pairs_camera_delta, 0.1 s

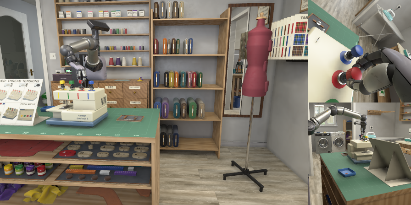R -434 -130 1212, 0 98 21, 87 10 -48, 20, tips 13 23 104, 20 55 105, 5 55 105, -9 36 47. Base. Camera 388, 0 -98 -21

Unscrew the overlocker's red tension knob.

position x=-1 y=-1 z=+0 rotation rx=+0.0 ry=-25.4 rz=-5.5 grip=-15 thumb thumb_x=+0 thumb_y=+15 thumb_z=-4 index index_x=-1 index_y=-8 index_z=-2 middle middle_x=+0 middle_y=-7 middle_z=-2 ring ring_x=+0 ring_y=+0 ring_z=+0 | base forward=+0 left=+0 turn_left=+0.0
